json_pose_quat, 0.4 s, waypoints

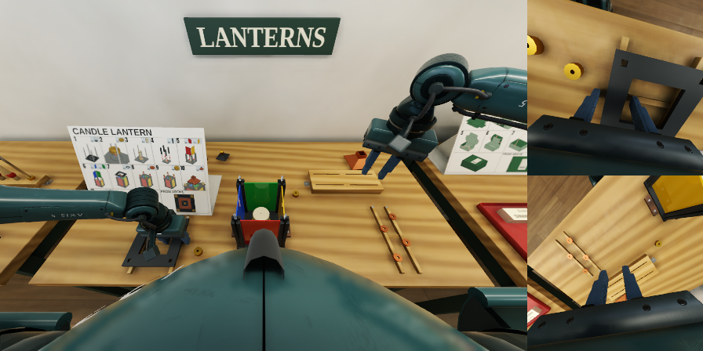R 399 -269 252, 0 0 -100, 43 90 0, 26. L 319 272 21, 0 0 -100, 1 100 0, 54. Base. Head 0 49. Camera 108 0 567, 66 0 -75, 0 -100 0
{"right": {"position": [0.399, -0.269, 0.252], "rotation": [0.000, 0.220, 0.975, 0.002], "gripper": 0.026}, "left": {"position": [0.319, 0.272, 0.021], "rotation": [0.000, 0.004, 1.000, 0.001], "gripper": 0.054}, "base": [0.000, 0.000, 0.000], "head": [0.001, 0.848]}

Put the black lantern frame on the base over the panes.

{"left": {"gripper": 0.000}}
